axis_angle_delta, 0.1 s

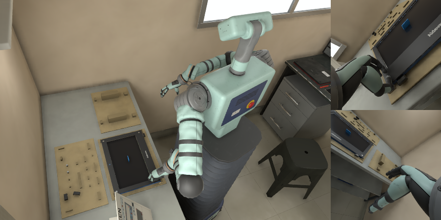R 326 41 995, 2 3 -100, 53 84 3, 81, tips 13 -10 103, 18 89 104, 3 89 106. L -7 363 839, 0 0 -100, -26 -96 0, 7, tips 15 -25 91, 15 -53 92, 5 -36 61. Base. Camera -448 761 2005, 51 -45 -73, -59 -80 9

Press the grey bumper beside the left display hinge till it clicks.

right position: 0.0 0.0 0.0; rotation: -0.36 0.93 0.00 0.1; thumb: 0.0 0.0 0.0; index: 0.0 0.0 0.0; middle: 0.1 -0.1 0.1
left position: 0.0 0.0 0.0; gripper: 0.6; thumb: 0.0 0.0 0.0; index: 0.0 0.0 0.0; middle: 0.0 0.0 0.1
base: 0.0 0.0 0.0
